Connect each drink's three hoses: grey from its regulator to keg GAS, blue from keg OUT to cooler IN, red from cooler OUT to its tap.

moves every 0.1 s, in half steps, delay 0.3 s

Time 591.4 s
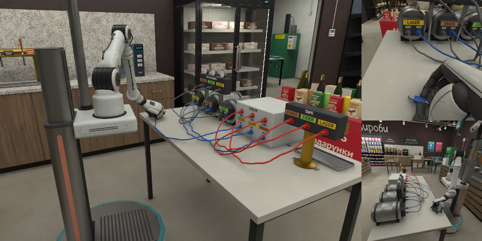C518 R452641695502587549600500497000t526550653i526581655m509561596r486558586l470557577e413492622

R500464497500502500500
R508438485501506502500t503524488i505477486m500501497r500501497l500501497
R523424462501512504500t502520491i504480489m500501497r500501497l500501497
R539428441502516506500t501516493i503484492m500501497
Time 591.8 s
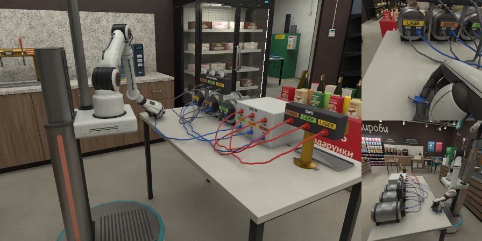C518 R452638695502587549600500497000t525550653i526581655m509562591r486559581l469559574e413489620

R548440427502518506500m500502498r499502498l500501499
R553448420502518506500t502519491i504481489
R554450419502520506500t503522489i505478487m500501501r499502500l501500501
R556448418504520505500t503525487i505475484m500500501
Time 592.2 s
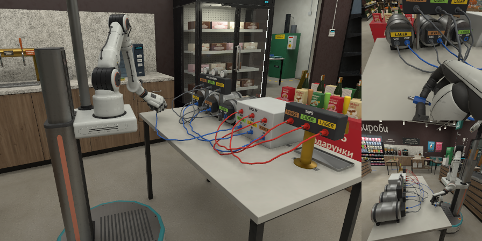C518 R459623683504586551599503486001t525550654i526581656m509564588r486560578l469560571e415476607

R554448419504520505500t503529484i506472482
R555450416502520506500
R554450419502520506500
R556448418502522506500t504529484
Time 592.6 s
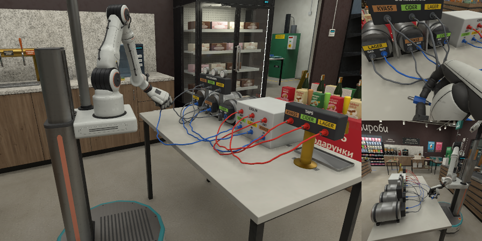C518 R471612666508585553596509472001t525550654i526581656m509564588r485561579l469560572e418467591

R554448419501520504500
R555448416501520504500
R553450417502520506500
R554452419502522506500
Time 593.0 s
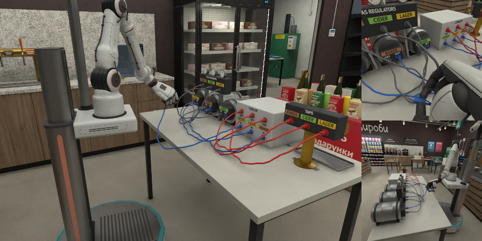C518 R483601649512584553590514459001t525550654i526581656m509564588r485561579l469560572e416460573

R558454421502522506500
R564464424501522507500
R575478428501526507500
R584500441502528506500
